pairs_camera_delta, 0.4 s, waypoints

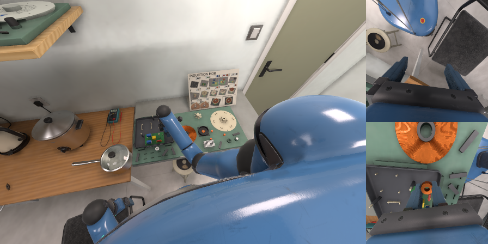R -101 75 822, 0 57 82, 43 74 -51, 27. L -307 444 615, 0 57 82, -79 51 -35, 94. Base. Camera 1620, 0 -57 -82

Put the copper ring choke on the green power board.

R: position x=-71 y=-12 z=+26 rotation rx=-0.5 ry=+0.0 rz=+0.0 grip=-27 | L: position x=+0 y=+0 z=+0 | base forward=+0 left=+0 turn_left=+0.0
